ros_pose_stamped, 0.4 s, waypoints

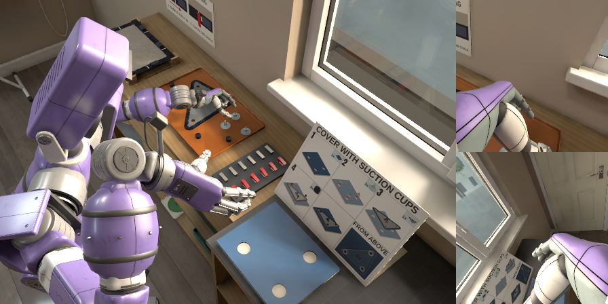R 438 -141 568, 45 67 -59, 68 -68 -25, 96, tips 15 -12 123, 21 106 124, 4 106 125, -13 107 122. L 446 504 109, 71 -19 -68, -25 -97 0, 30, tips 15 -14 125, 15 -74 126, 6 -43 75, -10 -40 66. Base. Camera 448 -602 1195, -1 64 -77, 100 0 -1
right_pose: {position: {x: 0.4377, y: -0.1409, z: 0.5678}, orientation: {x: -0.843, y: -0.288, z: -0.363, w: 0.273}}
right_gripper: {position: 0.0960}
right_thumb: {thumb_x: 0.0149, thumb_y: -0.0120, thumb_z: 0.1231}
right_index: {index_x: 0.0211, index_y: 0.1056, index_z: 0.1242}
right_middle: {middle_x: 0.0039, middle_y: 0.1063, middle_z: 0.1253}
right_ring: {ring_x: -0.0125, ring_y: 0.1067, ring_z: 0.1216}
left_pose: {position: {x: 0.4459, y: 0.5043, z: 0.1088}, orientation: {x: 0.908, y: -0.117, z: 0.399, w: 0.052}}
left_gripper: {position: 0.0295}
left_thumb: {thumb_x: 0.0152, thumb_y: -0.0142, thumb_z: 0.1246}
left_index: {index_x: 0.0150, index_y: -0.0743, index_z: 0.1256}
left_middle: {middle_x: 0.0063, middle_y: -0.0433, middle_z: 0.0745}
left_ring: {ring_x: -0.0100, ring_y: -0.0404, ring_z: 0.0662}
base: {forward: 0.0000, left: 0.0000, turn_left: 0.000}

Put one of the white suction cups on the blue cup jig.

right_pose: {position: {x: 0.4377, y: -0.1408, z: 0.5678}, orientation: {x: -0.843, y: -0.288, z: -0.363, w: 0.274}}
left_pose: {position: {x: 0.4487, y: 0.5036, z: 0.0828}, orientation: {x: 0.908, y: -0.116, z: 0.398, w: 0.052}}
left_gripper: {position: 0.0132}
left_thumb: {thumb_x: 0.0157, thumb_y: -0.0296, thumb_z: 0.1222}
left_index: {index_x: 0.0166, index_y: -0.0552, index_z: 0.1221}
left_middle: {middle_x: 0.0064, middle_y: -0.0432, middle_z: 0.0730}
left_ring: {ring_x: -0.0100, ring_y: -0.0404, ring_z: 0.0652}
base: {forward: 0.0001, left: -0.0002, turn_left: 0.000}
